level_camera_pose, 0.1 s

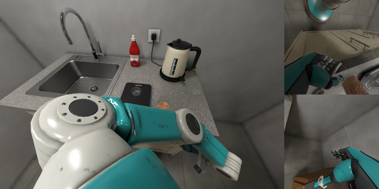R 390 125 -51, 0 100 1, 84 0 54, 63, tips 10 -8 81, 14 69 82, 3 70 83, -8 70 80, -19 69 68. L 148 435 123, -71 0 70, -3 -100 -3, 28, tips 10 -12 82, 14 -50 83, 3 -50 83, -9 -50 80, -18 -53 72. Head 54 49. Camera 443, 0 76 65, 100 0 0
R598531237500600501584500554063t500500500i500500500m500500500r500500500l500500500 L537609281429500570497400497028t500500500i500500500m500500500r500500500l500500500 E500500

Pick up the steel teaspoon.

L536611282429500571497400497024t500498500i500502500m500503500r500502500l500503500
